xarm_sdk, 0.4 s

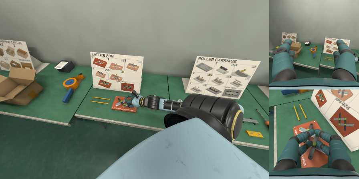R 418 -227 69, 79 29 -54, 34 -94 0, 0, tips 19 -5 131, 19 8 131, -19 13 131, -19 -12 131. L 377 375 540, 84 -55 -7, -55 -84 -1, 112, tips 19 66 131, 19 -66 131, -19 -66 131, -19 66 131. Base. Head -38 51. Camera 111 -47 628, 49 -39 -78, -62 -78 0
right.set_servo_cartesian([417.8, -227.2, 69.4, -179.7, -57.2, 19.5])
right.set_gripper_position(0)
right.move_thumb(18.5, -5.2, 130.6)
right.move_index(18.6, 7.9, 130.7)
right.move_middle(-18.6, 12.5, 130.8)
right.move_ring(-18.6, -11.9, 130.8)
left.set_servo_cartesian([376.5, 375.3, 540.0, -170.4, -85.9, -42.7])
left.set_gripper_position(850)
left.move_thumb(18.6, 66.1, 131.0)
left.move_index(18.6, -66.2, 131.0)
left.move_middle(-18.6, -66.2, 131.0)
left.move_ring(-18.6, 66.2, 131.0)
base.move(0.0, 0.0, 0.0)
head.move(-38.4, 51.1)

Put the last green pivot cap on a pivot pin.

right.set_servo_cartesian([417.9, -226.5, 60.8, -179.6, -57.2, 19.5])
right.move_thumb(18.5, -2.8, 128.8)
right.move_index(18.6, 4.6, 129.5)
right.move_middle(-18.6, 7.6, 129.1)
right.move_ring(-18.6, -6.8, 129.1)
left.set_servo_cartesian([376.6, 375.3, 540.0, -169.7, -85.9, -43.5])
